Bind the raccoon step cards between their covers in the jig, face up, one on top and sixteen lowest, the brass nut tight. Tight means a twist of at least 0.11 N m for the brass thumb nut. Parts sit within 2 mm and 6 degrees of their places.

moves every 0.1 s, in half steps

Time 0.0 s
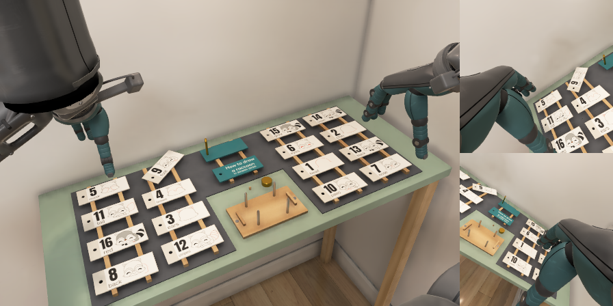C539 R562595377500600501458499591096t515488623i521606624m504606625r487607622e622606308 L440597377500600500542500409096t515512623i521394624m504394625r487393622e386578295

hold
hold
R499502504
R499508510499502502500e497508501
R497514516498504506500e492512506
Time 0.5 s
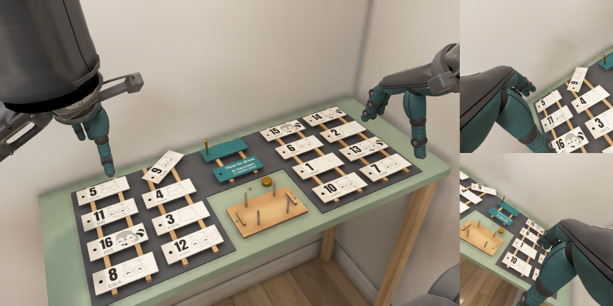C539 R562596378499600500459499591096t515488623i521606624m504606625r487607622e621606309 L440597377500600500542500409096t515512623i521394624m504394625r487393622e386578295

R495518522498506508500e486520512
R492522527498506508500e485522514
R487528534496506507500e482526517
R484534539495506509500e477528520
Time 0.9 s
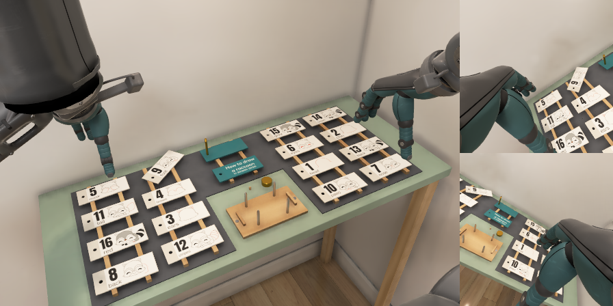C539 R560600383494600498463499593096t515488623i521606624m504606625r487607622e619611311 L440597377500600500542500409096t515512623i521394624m504394625r487393622e386578295

R476538543495506509500e473532525
R469542545495506509500e470532528
R460544548495504509500e465534533
R451546550496504507500e460532536
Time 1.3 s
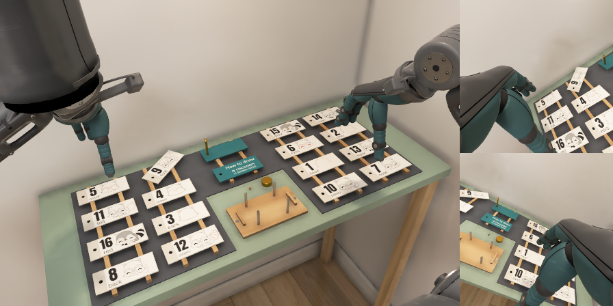C539 R552609393487599494466501594096t515488623i521606624m504606625r487607622e612617317 L440597377500600500542500409096t515512623i521394624m504394625r487393622e386578295

R439546548496502505500e456530541
R431546547e453526542
R423544545499500502500e450522545
R417538543500498500500e448518546
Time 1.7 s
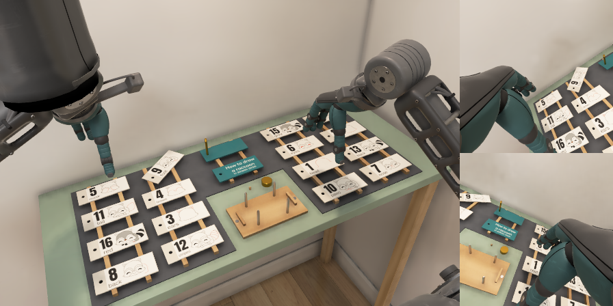C539 R540617401485599492467502594096t515488623i521606624m504606625r487607622e603622326 L440597377500600500542500409096t515512623i521394624m504394625r487393622e386578295

R414534540501496498500e448512546
R411530535504496495500
R413526529506494494500
R416520526506494494500e453498542
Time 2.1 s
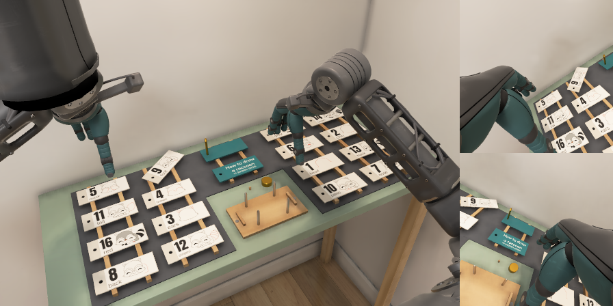C539 R520624410489599494463502593096t515488623i521606624m504606625r487607622e592623336 L440597377500600500542500409096t515512623i521394624m504394625r487393622e386578295

R420514521507494492500e456492541
R427510519509494492500e460490536
R436508516509494492500e463490530
R446506512509496492500e469490526
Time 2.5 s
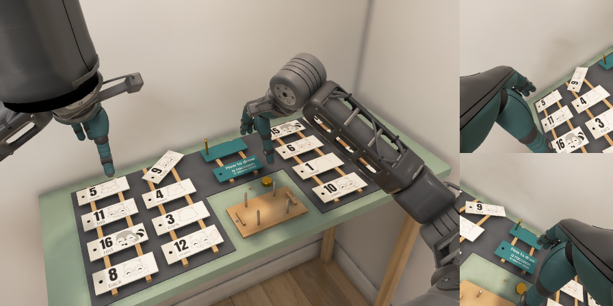C539 R506626413495600498460500592096t515488623i521606624m504606625r487607622e583621344 L440597377500600500542500409096t515512623i521394624m504394625r487393622e386578295

R455504509508496494500e474490521
R465502506506496495500e483490515
R477502505504498495500
R489500503
